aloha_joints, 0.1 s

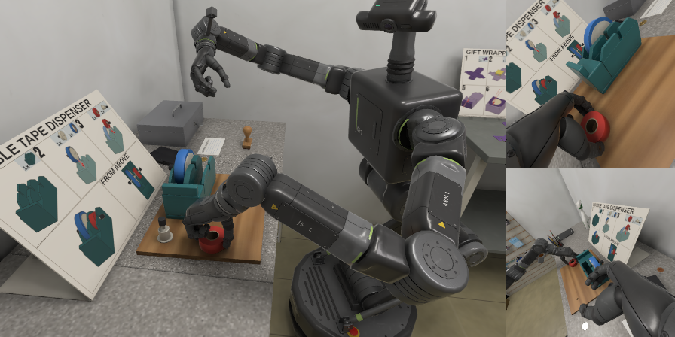R joints 107 39 -73 72 -48 78 -153, 528 -98 248, -56 59 -58, 80 56 -20, 35, tips 15 22 125, 24 72 126, 6 72 125, -10 40 66, -21 39 60. L joints 73 55 -49 94 77 -73 -2, 572 276 32, 0 0 -100, -83 56 0, 54, tips 15 -10 124, 24 -80 125, 6 -80 125, -10 -40 64, -21 -40 58. Torso joints 199. Base. Camera 551 761 513, -12 -84 -53, -99 14 1
[1.266, 0.954, -0.853, 1.649, 1.349, -1.274, -0.032, 0.57, 0.015, -0.010, 0.124, 0.024, -0.080, 0.125, 0.006, -0.080, 0.125, -0.010, -0.040, 0.064, -0.021, -0.040, 0.058, 1.871, 0.689, -1.278, 1.249, -0.834, 1.366, -2.673, 0.37, 0.015, 0.022, 0.125, 0.024, 0.072, 0.126, 0.006, 0.072, 0.125, -0.010, 0.040, 0.066, -0.021, 0.039, 0.060, 0.199, 0.000, 0.000, 0.000]

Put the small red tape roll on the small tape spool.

[1.304, 0.931, -0.849, 1.620, 1.354, -1.308, -0.037, 0.41, 0.016, -0.024, 0.124, 0.024, -0.075, 0.125, 0.006, -0.072, 0.124, -0.010, -0.040, 0.062, -0.021, -0.040, 0.057, 1.871, 0.689, -1.278, 1.249, -0.834, 1.366, -2.674, 0.37, 0.015, 0.022, 0.125, 0.024, 0.072, 0.126, 0.006, 0.072, 0.125, -0.010, 0.040, 0.066, -0.021, 0.039, 0.060, 0.199, 0.000, 0.000, 0.000]
